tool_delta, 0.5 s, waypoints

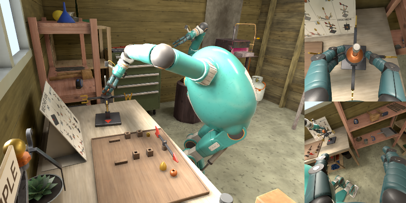R 196 164 1566, -82 50 -29, -21 21 95, 126, tips 0 -75 146, 12 74 147, -12 74 147. L -232 345 1004, -56 82 -13, -23 0 97, 48, tips 0 33 145, 12 -32 147, -12 -32 147. Base. Camera 525, 1 37 93, 100 -2 0

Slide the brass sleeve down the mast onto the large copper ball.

R500500500 L488500469500500500490t500492499i500507499m500506499 B500500500
